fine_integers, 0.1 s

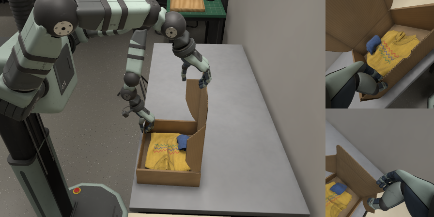R 560 -60 1234, -17 14 -98, 98 -2 -17, 39, tips 13 13 104, 18 65 105, 3 66 105, -10 67 103. L 377 110 846, -18 -10 -98, -98 -1 18, 0, tips 12 -32 104, 16 -42 105, 4 -43 105, -10 -43 103. Base. Camera 505 -791 1702, -4 78 -63, 100 5 0
55978,-6013,123366,-20985,-20309,370,3935,1285,1349,10450,1771,6535,10524,348,6554,10521,-1050,6664,10262,37674,10968,84563,20974,-20569,-856,0,1213,-3173,10441,1572,-4205,10521,372,-4322,10496,-1045,-4316,10254,0,0,0

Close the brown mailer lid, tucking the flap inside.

55997,-6030,123360,-20982,-20309,370,3911,1297,1328,10451,1772,6476,10564,344,6542,10521,-1053,6643,10260,38185,10809,84501,21036,-20496,-861,52,1478,-5222,9548,1627,-3122,10061,349,-3814,10210,-1009,-3847,10111,8,7,-1
